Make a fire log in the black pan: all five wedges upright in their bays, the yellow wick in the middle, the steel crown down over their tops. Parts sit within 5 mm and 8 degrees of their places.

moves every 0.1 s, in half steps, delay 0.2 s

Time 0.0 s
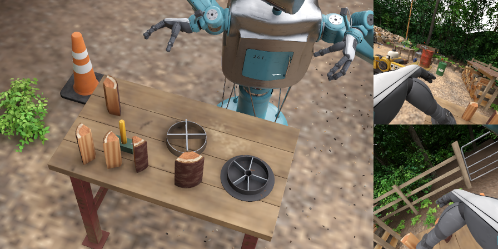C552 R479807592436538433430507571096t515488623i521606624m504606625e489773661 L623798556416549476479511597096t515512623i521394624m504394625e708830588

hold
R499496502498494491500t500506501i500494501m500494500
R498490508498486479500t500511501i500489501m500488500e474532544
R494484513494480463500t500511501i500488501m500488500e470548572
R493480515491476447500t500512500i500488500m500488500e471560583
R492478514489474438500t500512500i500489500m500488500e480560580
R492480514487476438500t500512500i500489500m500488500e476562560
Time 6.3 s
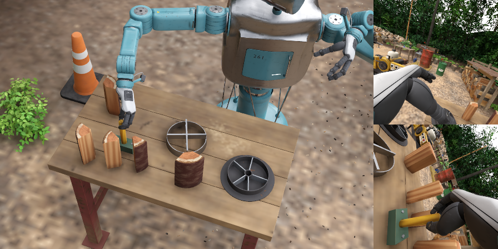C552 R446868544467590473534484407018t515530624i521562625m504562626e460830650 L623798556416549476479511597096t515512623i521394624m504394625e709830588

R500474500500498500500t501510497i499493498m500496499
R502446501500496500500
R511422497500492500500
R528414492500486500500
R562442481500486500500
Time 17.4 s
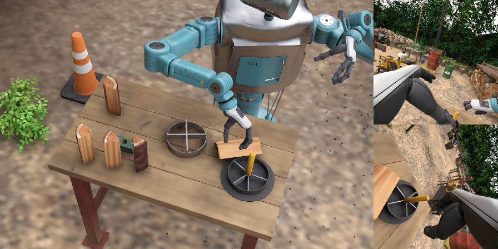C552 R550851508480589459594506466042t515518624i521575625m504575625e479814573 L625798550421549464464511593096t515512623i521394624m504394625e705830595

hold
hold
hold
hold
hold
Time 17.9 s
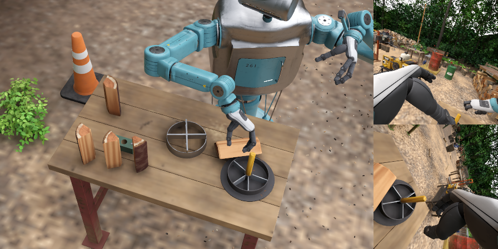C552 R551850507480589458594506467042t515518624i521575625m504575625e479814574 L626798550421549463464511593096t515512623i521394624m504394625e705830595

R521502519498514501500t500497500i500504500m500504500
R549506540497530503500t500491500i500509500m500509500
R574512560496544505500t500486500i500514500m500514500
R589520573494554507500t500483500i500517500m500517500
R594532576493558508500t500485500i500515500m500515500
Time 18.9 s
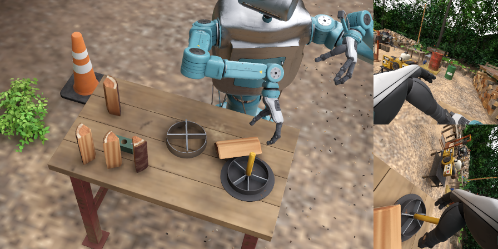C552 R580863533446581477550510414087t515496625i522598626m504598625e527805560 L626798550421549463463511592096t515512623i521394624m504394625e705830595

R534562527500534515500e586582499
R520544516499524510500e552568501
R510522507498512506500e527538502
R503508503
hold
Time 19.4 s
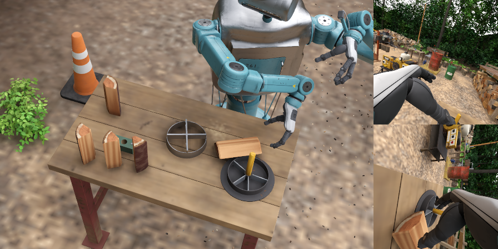C552 R590879542430572497517512402087t515496625i522598626m504598625e549822560 L626798550421549463464511592096t515512623i521394624m504394625e705831595

hold
R492528498e493534494
R485556495502500499500e482562490
R478560496e478554491
R472546496500500500500
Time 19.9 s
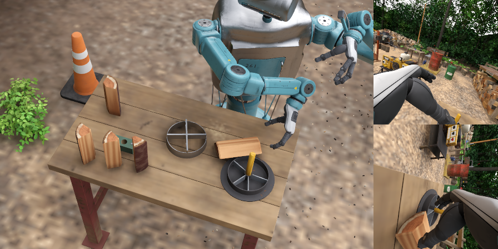C552 R589883542430571497517512402087t515496625i522598626m504598625e548829559 L626798550421549463464511592096t515512623i521394624m504394625e705830595

R468532497
R466518496
R468510495e473496494
R474504496e478486496
R482500497e486482498
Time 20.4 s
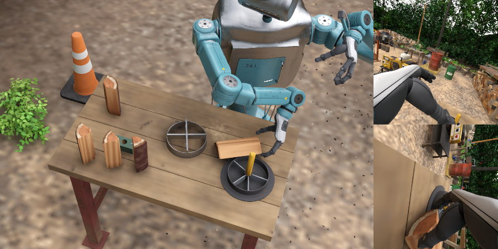C552 R581893540430572498517513402087t515496625i522598626m504598625e540833557 L626798550421549463464511592096t515512623i521394624m504394625e705830595

R489500497e494484498
Re498490499
hold
hold
Rt500505500i500495500m500494500
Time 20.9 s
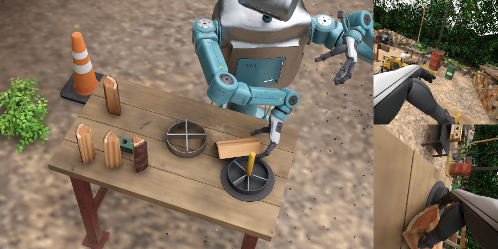C552 R577893540430572498517513402087t515496625i522598626m504598625e538830557 L626798550421549463464511592096t515512623i521394624m504394625e705830595

Rt500510500i500489500m500488500e504490501
Rt500510500i500489500m500488501
Rt500503500i499500500m500500501
Rt501512501i499495501m500499500
Rt502528499i499484500m501493499
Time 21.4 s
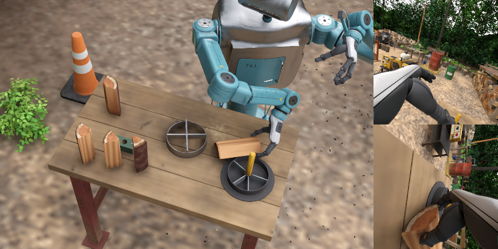C552 R577893539430572498517513402073t515501624i522590625m504589625e539828557 L626798550421549463464511592096t515512623i521394624m504394625e705830595

Rt503539496i499474499m501487498
hold
Rt504541493i499474497m501487498
hold
hold
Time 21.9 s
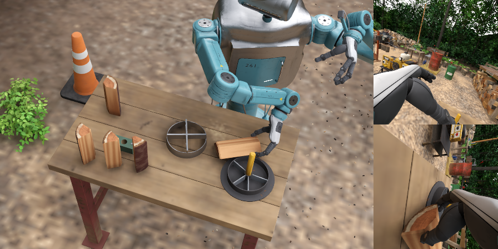C552 R577893540430571498516513402069t514504625i522588626m504588625e539828557 L626798550421549463464511592096t515512623i521394624m504394625e705830595

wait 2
R498490499500500492500e488478498
R494476498503500482500e471458498
R490462497504500474500e449458497
R488460498505500468500t508534490i498472494m500483498e430470498
R486456498505500464500t507522494i498477495m500486499e418474500
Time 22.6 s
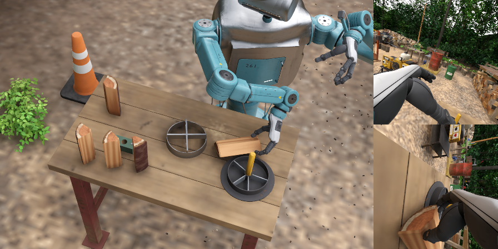C552 R577889540436577499517514402045t510520624i522581626m504580624e533822557 L626798550421549463464511593096t515512623i521394624m504394625e705830595

R484456499505500464500t504512497i499483497m500492500
R483456501505498464500t500480505i501510503m500506503
R482458503506498466500t498472506i501521504m500514503
R486468504506496475500t499471504i500523503m500517502
R493486504504496487500i500514500m500512500
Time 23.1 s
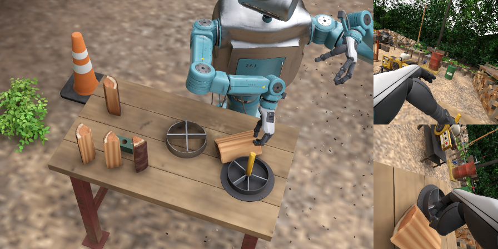C552 R574878540464593504522512403021t516532622i521567624m504570624e511817558 L626798550421549463464511593096t515512623i521394624m504394625e705830595

hold
hold
R500500500
hold
hold
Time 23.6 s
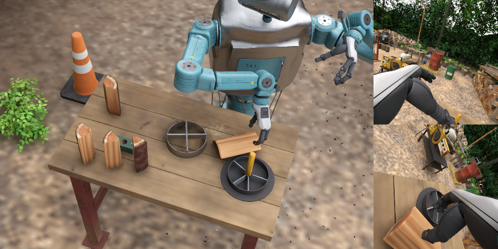C552 R573876540472596505526513404061t515509624i521585625m504585625e507818559 L626798550421549463464511592096t515512623i521394624m504394625e705830595

hold
hold
hold
hold
hold
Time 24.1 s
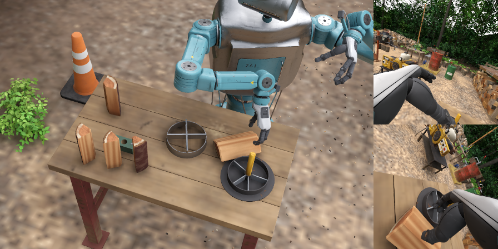C552 R573876540472596505525513404061t515509624i521585625m504585625e507818559 L626798550421549463464511592096t515512623i521394624m504394625e705830595

hold
hold
hold
hold
hold
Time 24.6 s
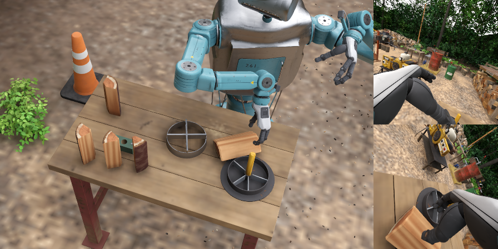C552 R573876540472596505525513404061t515509624i521585625m504585625e507818559 L626798550421549463464511592096t515512623i521394624m504394625e705830595

hold
Rt500497500i500504500m500502500
Rt500485500i500518497m500511499
Rt499470494i500529491m500526494
Rt500462485i500537484m500535488
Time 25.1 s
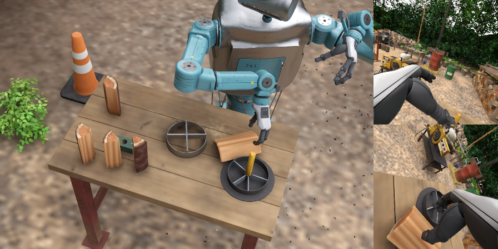C552 R573876540472596505525513404069t515505625i521590625m504587625e507818559 L626798550421549463464511592096t515512623i521394624m504394625e705830595

Rt501469483i500526487m500533486
Rt500482486i500517489m500520490
Rt500493493m500511493
Rt500498497i500504497
Rt500501500i500501500m500499501
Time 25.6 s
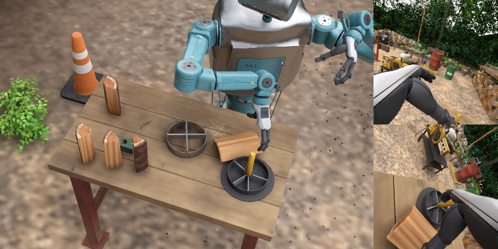C552 R573876540472596505525513404096t515464608i521627609m504627611e507818559 L626798550421549463464511592096t515512623i521394624m504394625e705830595

R499508504497500495500t500506506i500494506m500492507
R499518510495498490500t500512510i500488510m500488510
R497530516494498484500t500511509i500487510m500490508
R498540520492498479500t500509506i500494505
R497542522490498476500t500503502i500499500m500499500
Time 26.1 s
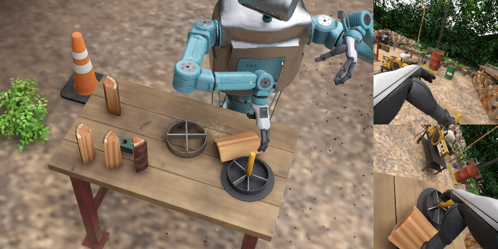C552 R573878542477597503527509404096t515471613i521622614m504621617e503821559 L626798550421549463464511593096t515512623i521394624m504394625e705830595

R498540520490498476500t500503501i500494502m500496501
R499532516493500481500t500495496i500498501m500499500
R498522512495500488500t500500499
R498512506t500505502i500499500m500499500
Rt500499500i500501500m500501500
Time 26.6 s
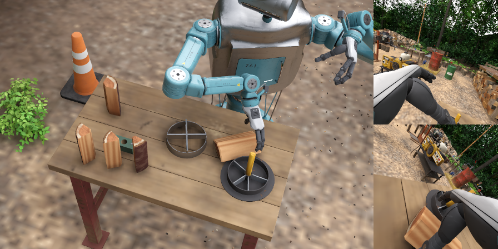C552 R573888547496600495528496404096t515475616i521615618m504615619e495830561 L626798550421549463464511593096t515512623i521394624m504394625e705830595

Rt500501501
Rt500508503i500495502m500498501
Rt499500500i500499500m500501500
R502516501t500499500i500501500
R502538499m500501500e505518497
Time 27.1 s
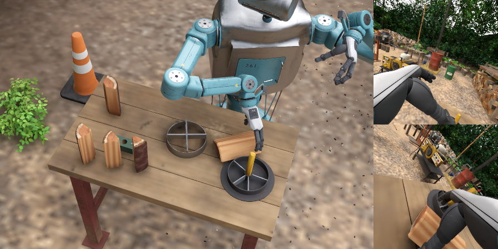C552 R573889547497600494528495404096t515482619i521612619m504615620e495831562 L626798550421549463464511592096t515512623i521394624m504394625e705830595

R501546498e502522499
R501540498e504522499
R500530500e500518500
R500522500t500502501i500497502m500499501e500514500
R500514500t500509505i500491505m500493504e498506499
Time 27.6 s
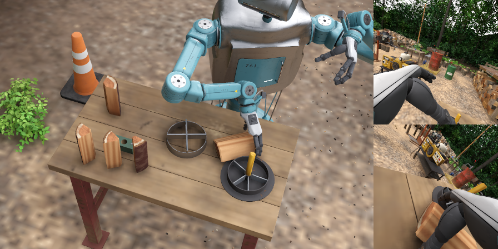C552 R573900547497600495528496404096t515478618i521616618m504616620e496836561 L626798550421549463464511592096t515512623i521394624m504394625e705830595

Rt500513506i500486506m500488505
Rt500507504i500492504m500488505
Ri500499500m500496502
Rt500510503i500495501m500501499
R500502500t501523505i500488503m500497499
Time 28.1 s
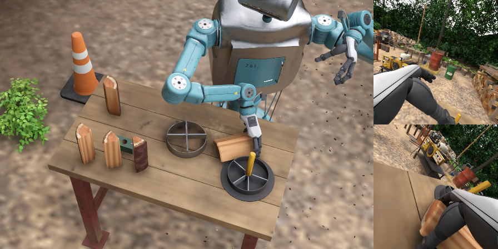C552 R573901547498600494528495404096t515483621i521609623m504608625e496837561 L626798550421549463464511592096t515512623i521394624m504394625e705830595

Rt501532506i499480505m500492501
Rt501530504i499478505m500490501
Rt500527503i499477505m500489501
R500498500501500496500t500526503m500489501
R500492500502500492500t500525503i500476505
R498484499502500488500t500524503i500477505
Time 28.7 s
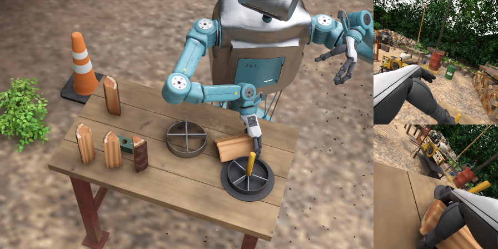C552 R573901547498600495528495404096t515492624i521609622m504608624e496837561 L626798550421549463464511592096t515512623i521394624m504394625e705830595

R498476499503500484500
R498472499506500481500
R498470499506500479500
R498472499506500481500
R498476499505500485500
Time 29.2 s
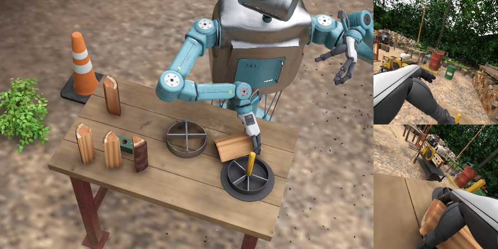C552 R573896547512599499527495404096t515491624i521609622m504608624e487836566 L626798550421549463464511593096t515512623i521394624m504394625e705830595

R498484499501500490500
hold
hold
hold
hold
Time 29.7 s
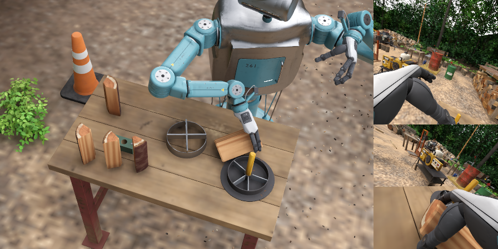C552 R573891547522598501527495404096t515491624i521609622m504608624e483836568 L626798550421549463464511592096t515512623i521394624m504394625e705830595

hold
R499500502
Ri499476505
R500500500
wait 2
R496490499504500493500
R492482498505500485500
R488472498507500477500
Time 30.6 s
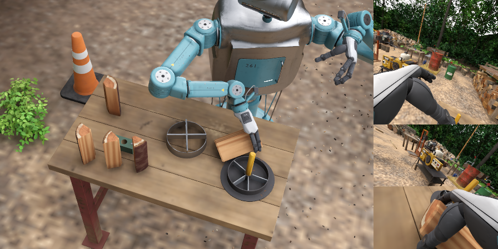C552 R573892547522597501527495404096t515491623i521609623m504608624e482836569 L626798550421549463464511592096t515512623i521394624m504394625e705830595

R484466497509500471500
R483464495507500469500e446492548
R481466494508500467500
R480468492510504467500
R480470492509506469500
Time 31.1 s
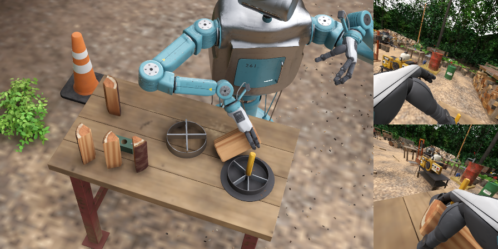C552 R571883546545589508526495404096t514490623i521608623m504608624e469835580 L626798550421549463464511593096t515512623i521394624m504394625e705830595

R478472491507506469500
R475474493507506469500t502524503
R475476493507506469500
R475480494507506469500
R473480494507506469500
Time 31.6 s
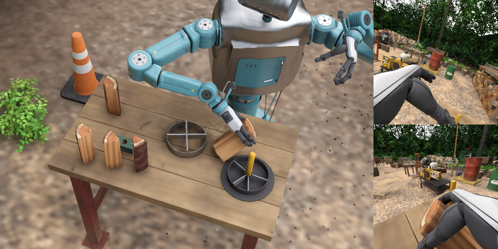C552 R565875544570571512520496402096t514490623i521608623m504608624e460836593 L626798550421549463464511593096t515512623i521394624m504394625e705830595

R472482496507506469500t502523504i500477505
R471482498505506468500t502522504i500478505m500491501
R469484499505506468500t502521504
R468484501505506470500t502524504
R470486502505506470500t502526504
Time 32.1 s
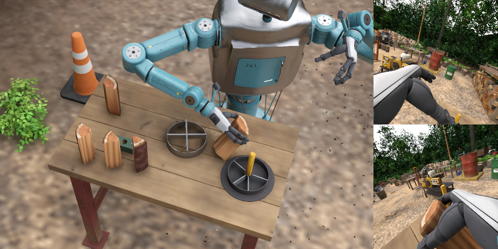C552 R559870543588546511514498401096t514489623i521607623m504607624e454836604 L626798550421549463464511593096t515512623i521394624m504394625e705830595

R470490503505506468500
R469492505503506468500
R473496506502504471500t502524504
R475500505503504476500
R482500505502504480500t502523504
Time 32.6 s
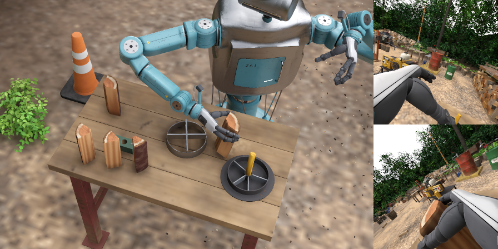C552 R550866543598518507507499400096t514489623i521607623m504607624e452835610 L626798550421549463464511593096t515512623i521394624m504394625e705830595

R488502505502502486500
R493500502
hold
hold
hold
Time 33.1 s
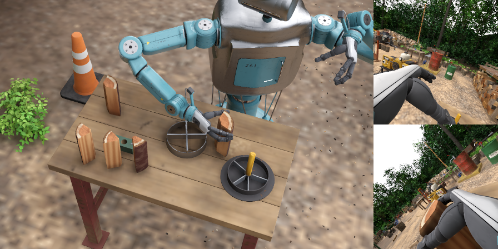C552 R547866544600504505505500400096t514489623i521607623m504607624e452836611 L626798550421549463464511592096t515512623i521394624m504394625e705830595

hold
hold
R502496501
R504496501
hold
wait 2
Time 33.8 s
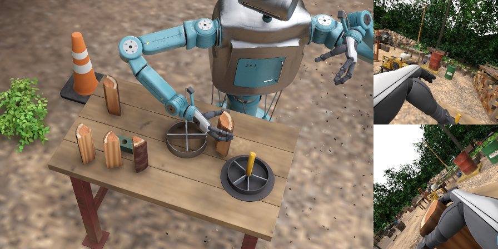C552 R547865544600505505505500400096t514489623i521607623m504607624e452836611 L626798550421549463464511592096t515512623i521394624m504394625e705830595

R496504501499500496500
R492508500500500494500
R494510500t503523504i499479504
R498508499501500498500
R500506500
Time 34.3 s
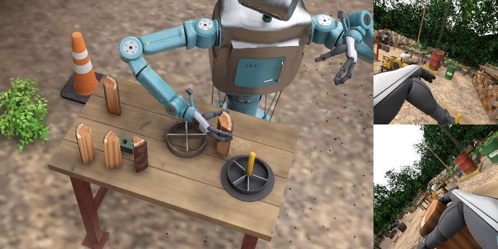C552 R546867544600502505505500400096t514489623i521607623m504607624e452837611 L626798550421549463464511592096t515512623i521394624m504394625e705830595

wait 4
R500500500
hold
hold
R500502500t501512503i500489503m500496501
Rt499500500i499500500m499500500
Rt500499500i500501499m500501499
Rt500499500i500502499m500502499
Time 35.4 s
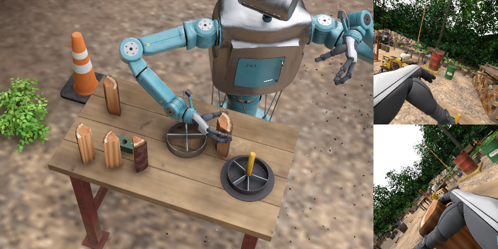C552 R546868544600501505505500400096t515487623i521608623m503607624e452837610 L626798550421549463464511592096t515512623i521394624m504394625e705830595

Ri500502498m500503498
Rt500501500i500503498m500503498
Rt500494496i500508495m500509495
Rt500489493i500508495
Rt500491494i501505497m501505498
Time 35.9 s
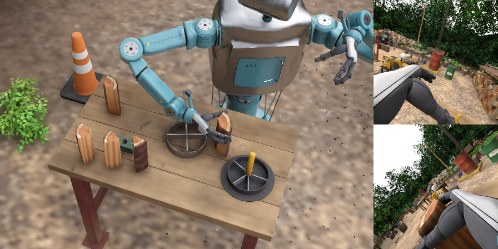C552 R546868544600501505505500400096t515484621i520612620m503612621e452837610 L626798550421549463464511592096t515512623i521394624m504394625e705830595

Rt500498498i501500500m501500501
Ri501498502
Rt499503502i500498502e499492496
Rt500502501
R500496500499500502500
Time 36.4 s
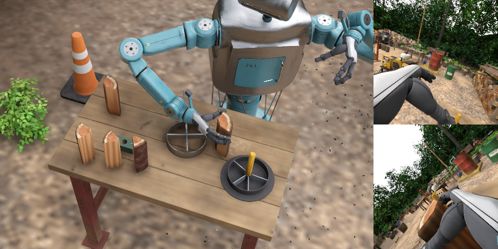C552 R546868544600501505505501400096t515477617i521616618m504616620e452836610 L626798550421549463464511592096t515512623i521394624m504394625e705830595

R499490502500502506500e498490508
R500482500498502512500t502500500
R500472500498504520500t501499500
R502468501501506525500
R501474502500504521500t499500500
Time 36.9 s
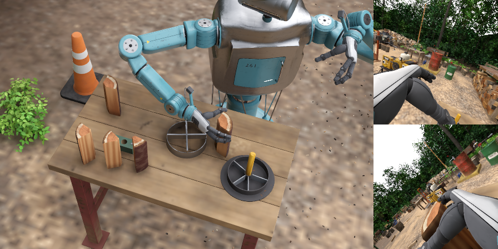C552 R546865544599510503503500400096t516479618i521615619m504616620e451834613 L626798550421549463464511592096t515512623i521394624m504394625e705830595

R499484502500502515500
R500490500501500511500
R502490501501502511500
R499486498499504510500
R495484494499506510500
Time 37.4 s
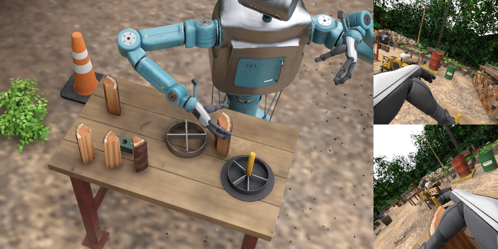C552 R546861544597525500500501400096t515479618i521615619m504616620e450833618 L626798550421549463464511592096t515512623i521394624m504394625e705830595

R500486500498502512500
R505486506502500515500
R503482503502500520500
R501480502500502521500
R500482500500504521500
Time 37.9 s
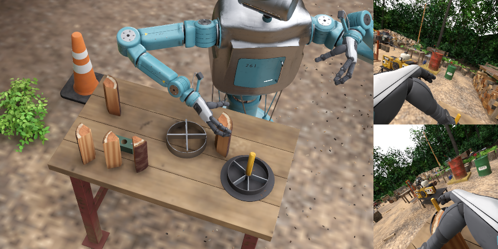C552 R546857544593537498498501400096t515479618i521615619m504616620e450833619 L626798550421549463464511592096t515512623i521394624m504394625e705830595

R500482500502506521500
R502482501501504523500
R504484501501504523500
R504486499501504523500e504476478 Le501500498
R502486499501504523500
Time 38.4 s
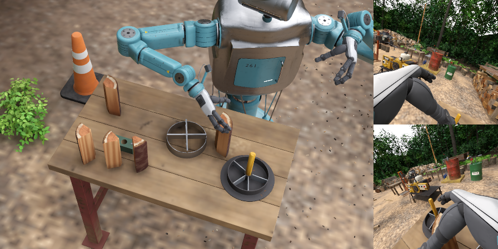C552 R546853544583556495493500400096t515479618i521615619m504616620e450830616 L626798550421549463464511592096t515512623i521394624m504394625e705830595

R502486499502504521500
R502490501502504521500
R502490501502504520500
R502494501500502513500
hold
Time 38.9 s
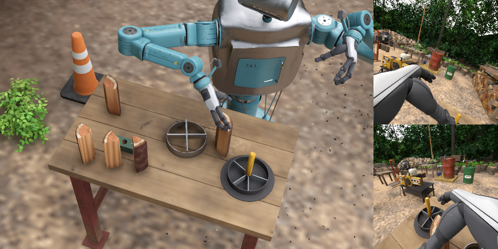C552 R546850544570572493489500401096t515479618i521615619m504616620e452823610 L626798550421549463464511592096t515512623i521394624m504394625e705830595

R500500500500500500500
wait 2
Ri500499501m500499500
Rt500503502i500496503m500497502
Rt500507504i500493504m500494503
Rt500508504i500492504m500492504
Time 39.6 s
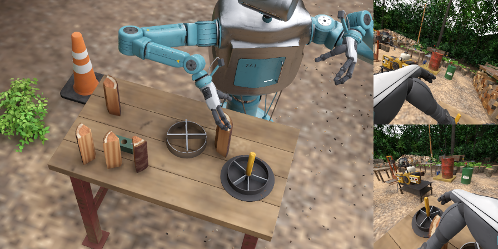C552 R546850544568573493489500401096t515479618i521614620m504615620e453822609 L626798550421549463464511592096t515512623i521394624m504394625e705830595

Rt500507504i500494503m500493504
Rt500504502
hold
hold
R501496498488494505500t500503501i500497501m500497500
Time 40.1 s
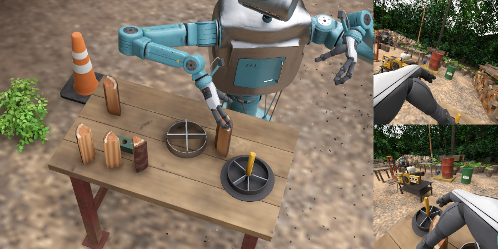C552 R546850544568573493489500401096t515488623i521606624m504606626e453822609 L626798550421549463464511592096t515512623i521394624m504394625e705830595

R500494494476488511500t500508501i500492501m500492499
R496490480463480518500t500514501i500489501m500489500
R492488464455476524500t500513500i500487500m500488500
R486488448454472528500t500508500i500492500m500493500
R484488437458470529500t500507501i500495501m500496500
